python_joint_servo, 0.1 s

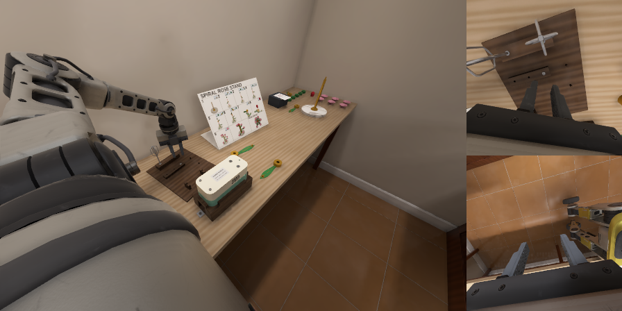R joints 103 56 -76 125 -70 105 -17, 328 -201 345, 0 0 -100, -100 0 0, 60. L joints 0 98 -36 81 -74 57 -127, 294 604 94, 0 -1 -100, 94 -35 0, 26. Torso joints 472. Base. Head 45 42. Camera 99 59 552, 52 53 -67, 71 -71 0
right.servo_j([1.790, 0.977, -1.328, 2.178, -1.218, 1.840, -0.305])
right.gripper.move(0.060)
left.servo_j([-0.001, 1.714, -0.627, 1.419, -1.287, 0.990, -2.211])
left.gripper.move(0.026)
torso.move(0.472)
base.move(0.000, 0.000, 0.000)
head.move(0.786, 0.735)

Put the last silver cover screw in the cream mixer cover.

left.servo_j([-0.015, 1.617, -0.598, 1.347, -1.357, 0.990, -2.193])
head.move(0.784, 0.735)
